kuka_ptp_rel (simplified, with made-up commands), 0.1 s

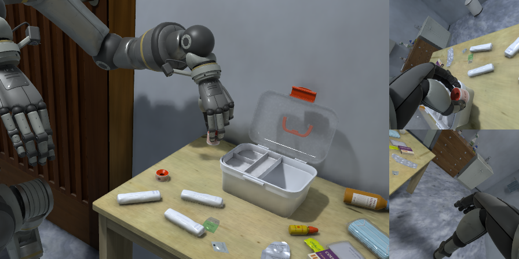R joints 110 27 -85 123 -134 97 -89, 599 2 236, 0 0 -100, 100 0 0, 81, tips 13 -10 103, 18 89 104, 3 90 105, -11 90 102, -24 88 86. L joints 27 43 18 108 55 -76 -31, 599 419 120, 8 16 -98, -88 47 0, 21, tips 13 -21 104, 20 -55 105, 5 -56 105, -8 -34 51, -18 -33 46. Torso joints 141. Camera 1186 -281 585, -60 66 -45, 71 70 8

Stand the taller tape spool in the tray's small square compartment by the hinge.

R: PTP_REL {A1 0.02, A2 0.00, A3 0.02, A4 0.07, A5 0.01, A6 0.06, A7 0.04}
L: PTP_REL {A1 3.11, A2 1.10, A3 -1.31, A4 -5.01, A5 1.58, A6 0.61, A7 -3.19}
L: GRIP(6.3)
L: SET_thumb({thumb_x 1.0, thumb_y -1.0, thumb_z -0.8})
